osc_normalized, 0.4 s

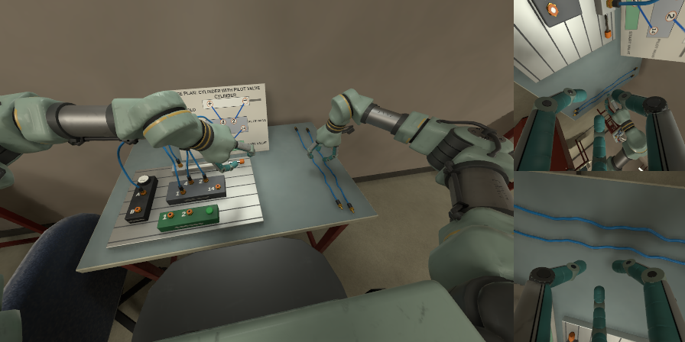R 579 -361 86, 17 2 -99, -92 37 -15, 45, tips 0 -30 146, 26 15 146, -26 15 146. L 469 -29 239, 42 -49 -77, 91 27 32, 44, tips 0 30 147, 26 -15 147, -26 -15 146. Base. Head -10 48. Camera 104 -15 573, 66 -12 -75, -17 -98 0

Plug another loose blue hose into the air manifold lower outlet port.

[0.019, -0.061, -0.039, -0.038, 0.027, -0.009, 0.37, 0.000, 0.000, 0.000, 0.000, 0.000, 0.000, 0.000, 0.000, 0.000, 0.000, 0.000, 0.000, 0.000, 0.000, 0.000, 0.39, 0.000, 0.000, 0.000, 0.000, 0.000, 0.000, 0.000, 0.000, 0.000, 0.000, 0.000, 0.000, 0.000, 0.000]
